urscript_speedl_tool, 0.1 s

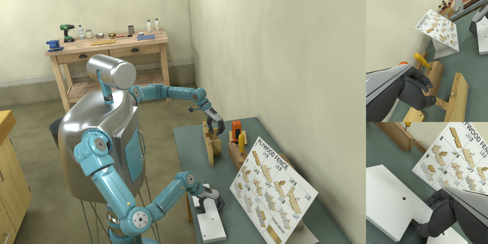R 44 1039 1093, 0 100 0, 99 0 14, 47, tips 15 15 124, 21 77 125, 4 77 125. L 106 897 1523, -1 100 -3, -85 1 53, 19, tips 15 -30 124, 24 -63 125, 6 -63 125. Base. Camera 1055, -4 47 88, 100 8 0

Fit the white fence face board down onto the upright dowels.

speedl(in_tool([0.000, 0.000, -0.048, 0.00, 0.00, 0.00]), a=5) # right
rq_move(168) # right
set_thumb([0.000, 0.000, 0.000]) # right
set_index([0.000, 0.000, 0.000]) # right
set_middle([0.000, 0.000, 0.000]) # right
speedl(in_tool([0.000, 0.000, 0.000, 0.00, 0.00, 0.00]), a=5) # left
rq_move(205) # left
set_thumb([0.000, 0.000, 0.000]) # left
set_index([0.000, 0.000, 0.000]) # left
set_middle([0.000, 0.000, 0.000]) # left
set_base([0.000, 0.000, 0.00])
